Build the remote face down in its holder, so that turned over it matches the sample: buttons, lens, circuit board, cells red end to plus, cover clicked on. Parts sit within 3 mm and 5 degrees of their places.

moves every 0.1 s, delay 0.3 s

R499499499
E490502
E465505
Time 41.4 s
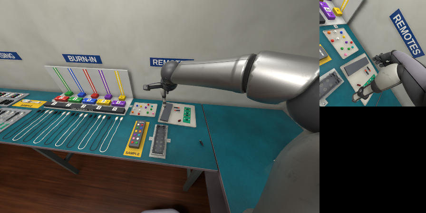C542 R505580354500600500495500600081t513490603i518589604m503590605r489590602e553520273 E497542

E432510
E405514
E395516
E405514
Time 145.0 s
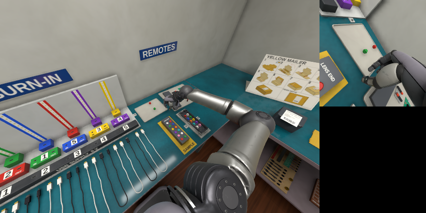C547 R507631372500600499420501560008t513525605i513554606m505537562r492534555e578575307 E464547

R472516512
R486513506
hold
hold
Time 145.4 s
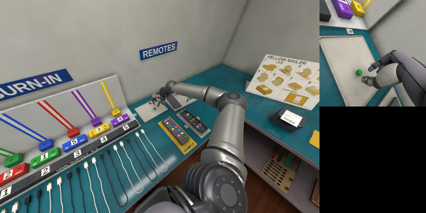C547 R491634380500600500414500551008t513525605i513554606m505537562r492534555e562570318 E464547

hold
hold
hold
hold
R501499498
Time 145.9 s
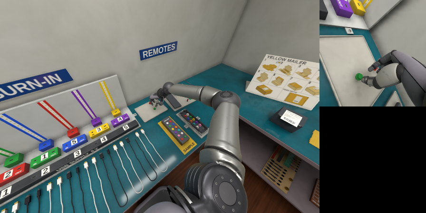C547 R490636380500600500414500551008t513525605i513554606m505537562r492534555e560570319 E464547

hold
hold
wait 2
R499506498t500498499i500502499
R499513498
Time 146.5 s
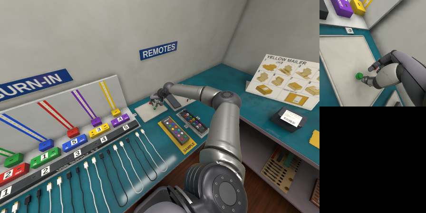C547 R490636380500600500414500551008t513525605i513554606m505537562r492534555e561570319 E464547

R499518498500500499500i500502500
R499517499
R499511499
hold
hold
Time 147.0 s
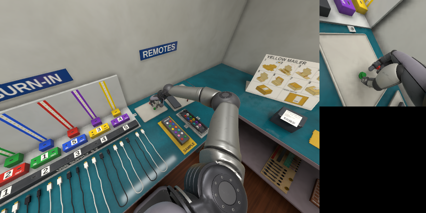C547 R490640380500600500414500551010t513523604i513556605m505537562r492534555e560571320 E464547

hold
hold
hold
R499499499
hold
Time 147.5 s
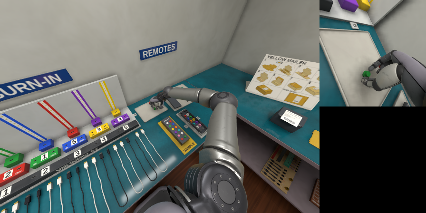C547 R490643380500600500414500551011t513523604i513556605m505537562r492534555e559572320 E464547

hold
R499499499t500505500i500495500
hold
Ri501495500
Rt500504500i501494500
hold
Rt500501500i500497499
Rt500503499i500496498m500500498r500500499
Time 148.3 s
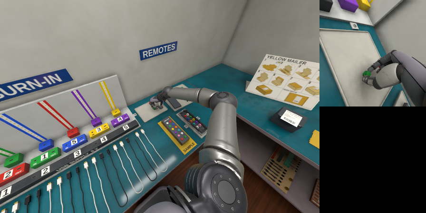C547 R490643380500600500414500551004t513527604i513551606m505537562r492534555e559572320 E464547

Rm500500497r500500498
R501492498t501506499i501495499r500500497
R504478496m500500497
R514467490
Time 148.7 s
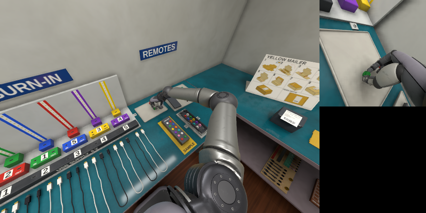C547 R490643380500600500414500551003t513527605i513549605m505537561r492534555e559572320 E464547

R531465479m500500498r500501499
R548472469
R560484461
R566493457
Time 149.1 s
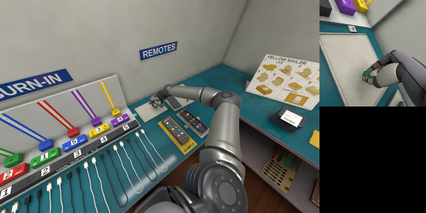C547 R493635378500600500414500551002t513528605i513549606m505537558r492534552e566570316 E464547

R569498454e551541434
R569499454e542538430
R571500454e532535428
R571500455
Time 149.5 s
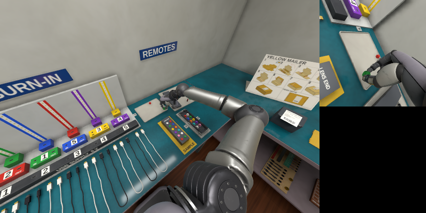C547 R513630366500600500414500551002t513528605i513549606m505537558r492535551e585581298 E464547

R571500455
R568501456
R563502459
R552506466e500511451
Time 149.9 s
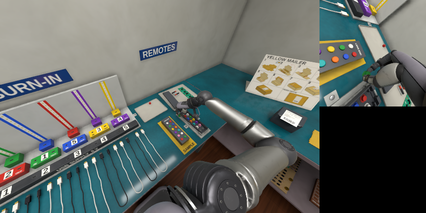C547 R536630351500600501414499551002t513528605i514549606m505537558r492535551e595592273 E464547

R538513475e497510466
R523514485
R511510493
hold
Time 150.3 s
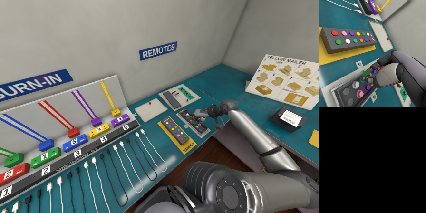C547 R557632338500600501414500551002t513528605i514549606m505537558r492535551e595597256 E464547

hold
hold
hold
hold
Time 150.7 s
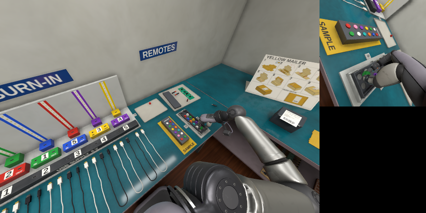C547 R561635335500600500414500551002t513528605i514549606m505537558r492535551e595598253 E464547

R499500501
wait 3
R498505501
R498511500500501500500
R498514500
R499513500
R499508500
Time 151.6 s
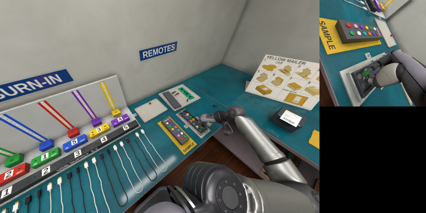C547 R561636335500600500414500551002t513528605i514549606m505537558r492535551e595598253 E464547

R499504500
hold
hold
hold
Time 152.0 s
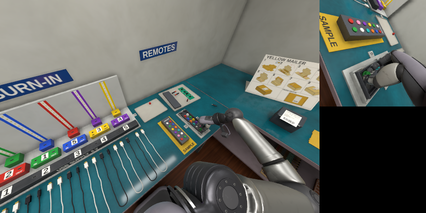C547 R561640335500600500414500552002t513528605i514549606m505537558r492535551e595598253 E464547

Rt500503499i500497499
Rt501500500i500499500
Rt500498500i500502500
Rt500497500i500503500
Rt500496500i500504500
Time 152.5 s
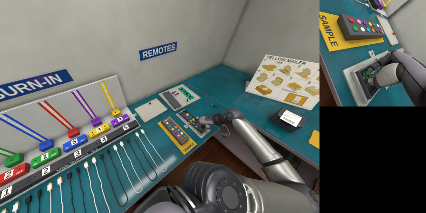C547 R561640335500600500414500552003t513528605i513549606m505537558r492535551e595598253 E464547

Rt500497500
Rt500497500
Rt500497500i499503500
Rt500496500i499504500
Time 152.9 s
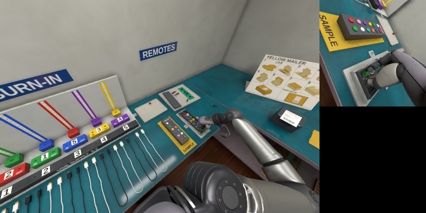C547 R561640335500600500414500552006t513526605i513551606m505537558r492535551e595598253 E464547

R498499500
R498494501t500496501
R499488500t500497501i500501500m500500505r500499504
R495481503t500504499i500496499m500500504r500499503
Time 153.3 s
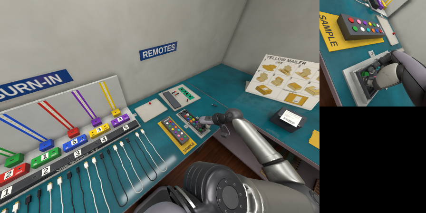C547 R561640335500600500414500552007t513525604i513553605m505537558r492535551e595598253 E464547

R488476508m500500501r500500501
R474477518500503500500m500500498r500500498e502495524
R459483529500507500500t500498501i500502501m500500502r500500501e501494537
R447490539500514500500t500501500i500499500m500500501r500500501
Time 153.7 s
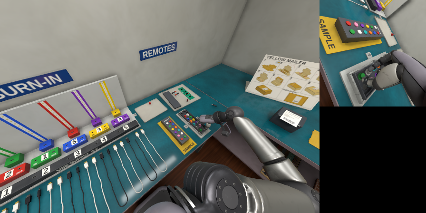C547 R560635336500600500414500552005t513526604i513551605m505537561r492534554e595597255 E464547

R439496544500520500500m500500499r499500500
R435498547501525500500t500499500i500501500m500500501r500500501
R433499547501527501500
R433499548501528501500
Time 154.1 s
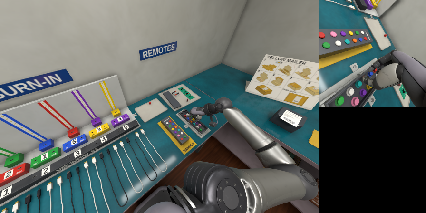C547 R544631348501600499422501563004t513527604i513550605m506537561r492534554e595593269 E464547

R433500548501528501500r500500501
R433500548501528500500
R433500548501528500500
R433499548501528500500
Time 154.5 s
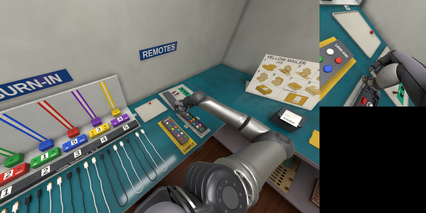C547 R522631364500600499446501584006t513526604i513552605m506537562r492534555e588583293 E464547

R434499548501528500500
R436500546502525500500
R441503542502519500500
R451509533501511500500
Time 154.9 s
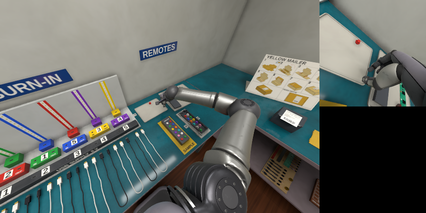C547 R500631381500600499476501597006t513526604i513552605m506537562r492534556e566569316 E464547

R465515523
R480516514501502500500
hold
R497504502
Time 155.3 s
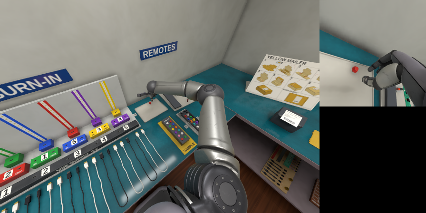C547 R483633393500600499492501600006t513526604i513552605m506537562r492534556e542567325 E464547

hold
hold
hold
hold
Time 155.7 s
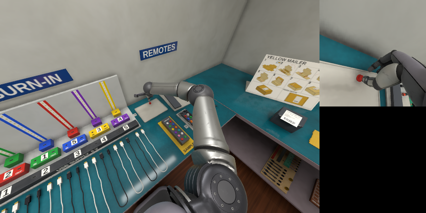C547 R480636395500600500493500600006t513526604i513552605m506537562r492534556e538568326 E464547

R500499498
R501498497
hold
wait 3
R501507499t500497500i499503500
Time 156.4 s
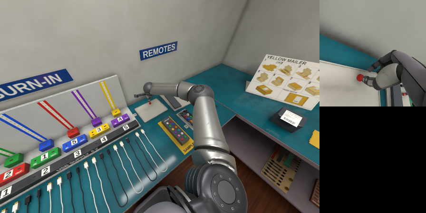C547 R480636394500600500493500600006t513526604i513552605m506537562r492534556e539568326 E464547

R502514499500501500500e500510501
R501519499e498511501
R501517499
R499511498i500501500
hold
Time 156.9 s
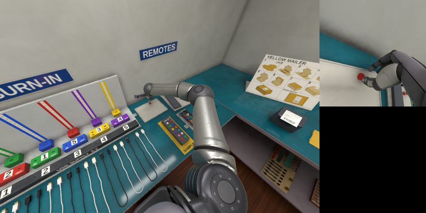C547 R481639395500600500494500600010t512523604i513555605m506537562r492534556e538570326 E464547

hold
hold
R500499499
hold
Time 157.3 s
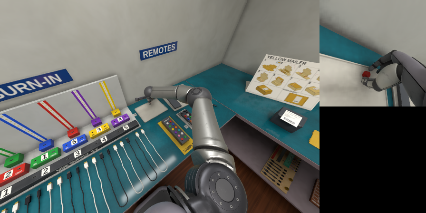C547 R481643394500600500494500600011t512523604i513556605m506537562r492534556e538571327 E464547

R500499499t500504500i500496500
hold
Ri500496500
Rt500503500i501495500
Rt500503500
Rt500501500i500501500
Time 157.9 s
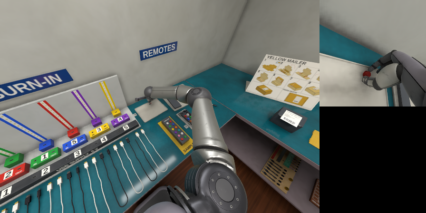C547 R481643394500600500494500600006t513526604i513552605m506537562r492534556e538571327 E464547

Rt500503499i500496498m500500499r500500499
Rm500500497r500500498
R501492498i500495499r500500497
R504477496t500503499m500500497
R516466489r500500498
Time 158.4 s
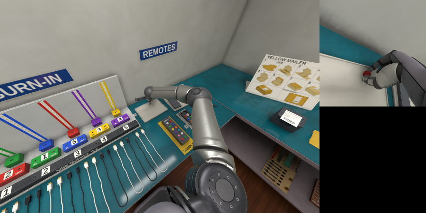C547 R481643394500600500494500600003t513527604i513550605m506537562r492534555e538571327 E464547

R533464478m500500498r500501498
R550473466
R562484458e576506469
R568493453
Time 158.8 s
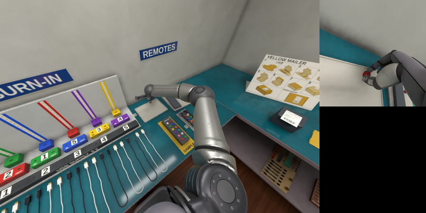C547 R484636392500600500494500600003t513527604i513549605m506537559r492534552e546567325 E464547

R570498451
R571499451499500500500
R570500451
R571500451e552548422
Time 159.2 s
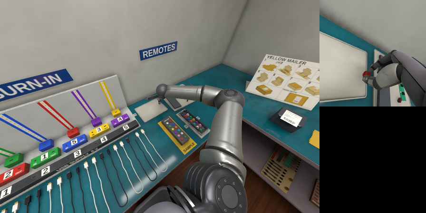C547 R505630379500600501494499600003t513527604i513549605m506537558r492535551e572571312 E464547

R571500451e541543416
R572500451
R573500452
R570500454
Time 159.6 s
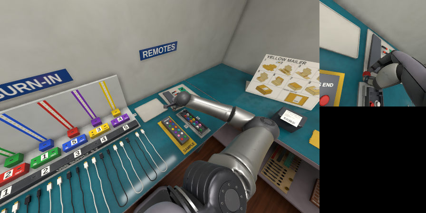C547 R529630363499600500494500600003t513527604i513549605m506537558r492535551e591587287 E464547

R565502457
R554507464
R539513474e498494453
R523514484e499491472
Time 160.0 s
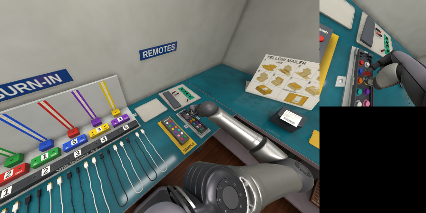C547 R553631347499600500494500600003t513527604i513549605m506537558r492535551e596595258 E464547

R511510492e500491487
hold
hold
hold
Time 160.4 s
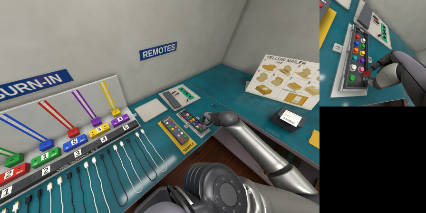C547 R566635339500600500494500600003t513527604i513549605m506537558r492535551e595593245 E464547

hold
hold
hold
R498500502
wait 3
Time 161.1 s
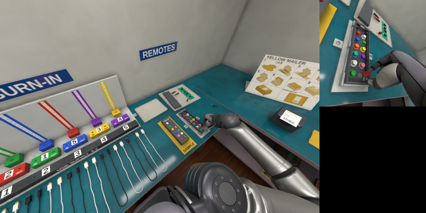C547 R567635338500600500494500600003t513527604i513549605m506537558r492535551e595593245 E464547

hold
R498505501e501498501
R498511501e502495502
R498514501t501503500e502494503
R499512501e503491502
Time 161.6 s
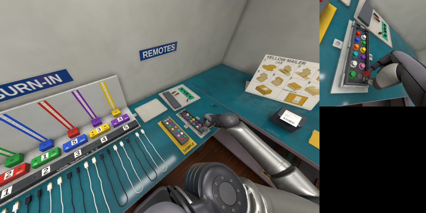C547 R566636339500600500494500600003t513527604i513549605m506537558r492535551e595593246 E464547

R499508501
Rt501505499
hold
hold
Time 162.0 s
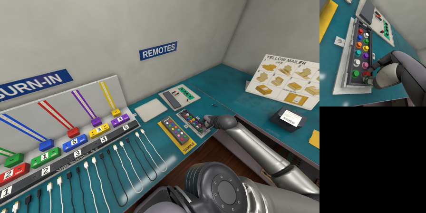C547 R566640339500600500494500600003t513527604i513549605m506537558r492535551e596590246 E464547

hold
Rt500502499i500498499
Rt500499500i500499500
Rt500498500i500501500
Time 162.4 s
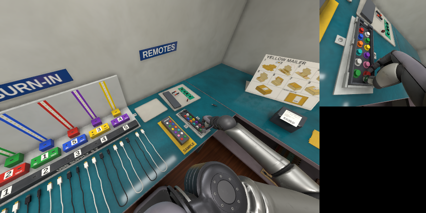C547 R566640339500600500494500600003t513528604i513549605m506537558r492535551e596590247 E464547

Rt500498500i500502500
hold
hold
R498499500
